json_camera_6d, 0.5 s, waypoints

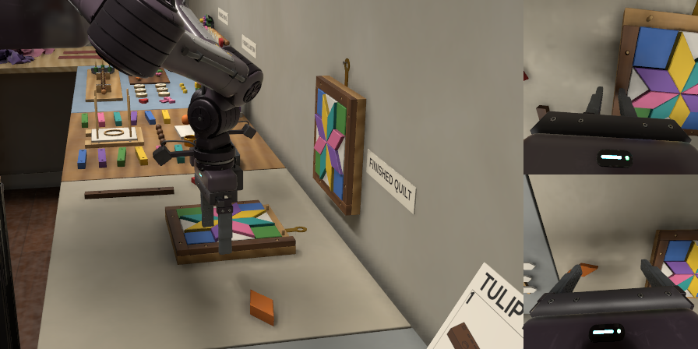R -78 99 1228, 0 95 32, -30 -31 90, 110. L -111 49 1594, -1 95 32, 22 31 -92, 28. Base. Camera 600, 1 -95 -32
{"right": {"position": [-0.078, 0.099, 1.228], "rotation": [-0.953, 0.095, -0.287, -0.302, -0.306, 0.903], "gripper": 0.110}, "left": {"position": [-0.111, 0.049, 1.594], "rotation": [0.975, -0.063, 0.214, 0.223, 0.313, -0.923], "gripper": 0.028}, "base": [0.000, 0.000, 0.000]}

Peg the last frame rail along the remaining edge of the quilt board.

{"right": {"position": [-0.078, 0.099, 1.228], "rotation": [-0.953, 0.096, -0.287, -0.302, -0.306, 0.903], "gripper": 0.110}, "left": {"position": [-0.127, 0.019, 1.594], "rotation": [0.975, -0.071, 0.212, 0.223, 0.313, -0.923], "gripper": 0.038}, "base": [0.000, 0.000, 0.000]}
